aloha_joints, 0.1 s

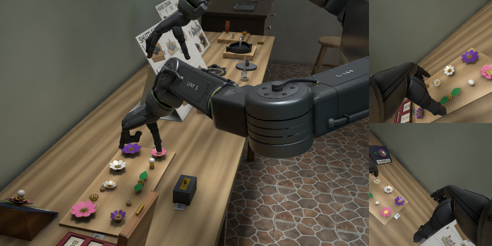R joints 119 26 -111 100 77 -67 78, 566 -57 270, 0 0 -100, 100 0 0, 81, tips 13 -10 103, 18 89 104, 3 90 105, -11 90 102, -24 88 86. L joints 81 43 -91 99 49 -66 65, 596 157 118, 0 0 -100, -100 1 0, 53, tips 13 6 104, 13 -82 106, 5 -36 63, -8 -34 56, -18 -33 50. Torso joints 706. Base. Camera 375 938 582, 13 -88 -45, -99 -15 1
[1.417, 0.742, -1.584, 1.728, 0.852, -1.149, 1.141, 0.66, 0.013, 0.006, 0.104, 0.013, -0.082, 0.106, 0.005, -0.036, 0.063, -0.008, -0.034, 0.056, -0.018, -0.033, 0.050, 2.071, 0.462, -1.945, 1.751, 1.346, -1.169, 1.360, 1.00, 0.013, -0.010, 0.103, 0.018, 0.089, 0.104, 0.003, 0.090, 0.105, -0.011, 0.090, 0.102, -0.024, 0.088, 0.086, 0.706, 0.000, 0.000, 0.000]

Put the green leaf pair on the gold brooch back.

[1.340, 0.724, -1.604, 1.689, 0.772, -1.090, 1.173, 0.47, 0.013, -0.007, 0.093, 0.013, -0.073, 0.095, 0.005, -0.037, 0.063, -0.008, -0.033, 0.055, -0.017, -0.033, 0.051, 2.071, 0.462, -1.945, 1.751, 1.347, -1.169, 1.359, 1.00, 0.013, -0.010, 0.103, 0.018, 0.089, 0.104, 0.003, 0.090, 0.105, -0.011, 0.090, 0.102, -0.024, 0.088, 0.086, 0.706, 0.000, 0.000, 0.000]
